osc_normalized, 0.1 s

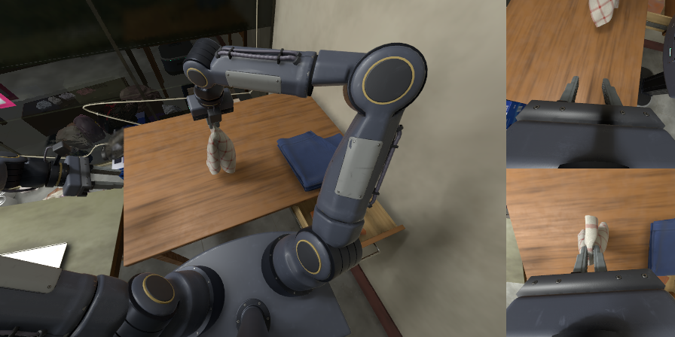R 489 -30 1088, 28 4 -96, 7 -100 -2, 11. L 448 309 983, 14 -65 -75, -98 -21 0, 44. Base. Head -17 57. Camera 39 -19 1504, 51 -16 -84, -30 -96 0

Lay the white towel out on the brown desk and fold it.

[0.051, -0.007, 0.068, 0.003, -0.056, 0.000, 0.89, 0.023, -0.063, 0.006, -0.032, -0.006, 0.037, 0.19, 0.000, 0.000, 0.000, 0.000, 0.000]
